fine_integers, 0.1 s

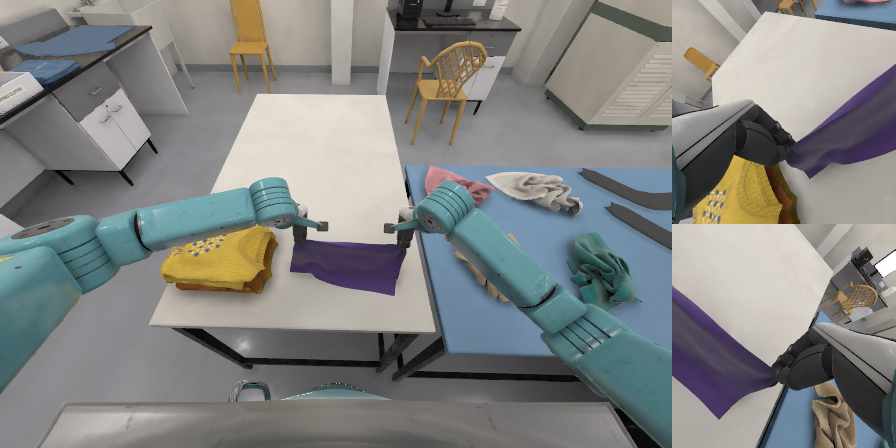R 464 -168 927, -17 0 -99, 98 -4 -17, 0, tips 17 43 123, 22 52 126, 4 42 123. L 474 89 928, -16 1 -99, -99 4 16, 0, tips 12 -42 124, 22 -48 125, 4 -50 126. Base. Head 0 52. Camera 116 0 1447, 62 0 -79, 0 -100 0
46362,-16849,92734,-21771,-20871,1798,0,1722,4271,12341,2189,5220,12622,434,4221,12283,47394,8945,92813,20922,-21800,-1799,0,1156,-4170,12369,2212,-4841,12508,353,-4973,12572,0,0,0,2,9061

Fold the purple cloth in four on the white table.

49578,-16934,90151,-21436,-20562,2248,0,1941,7367,10556,1828,2804,11287,483,3484,11813,50610,8846,90229,20634,-21504,-2320,0,1964,-7533,10559,1807,-2433,11237,491,-3711,11817,-2,12,1,-15,9064
